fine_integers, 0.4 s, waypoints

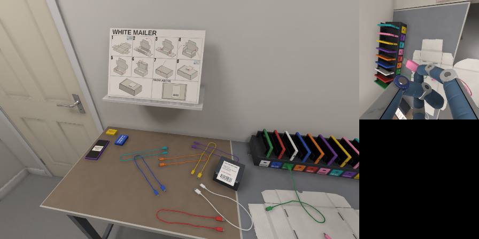R 267 -496 349, 55 -26 -79, -72 32 -61, 11, tips 0 27 99, 6 1 144, -6 3 144. Base. Camera 26 166 720, 79 13 -60, 17 -99 0
26717,-49636,34863,-14571,22576,-7715,1061,0,2712,9915,608,118,14427,-610,253,14368,0,0,0

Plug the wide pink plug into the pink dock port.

28845,-48798,25331,-17662,20729,-5847,662,0,2704,9922,-236,-7,13946,352,77,13855,24,6,5
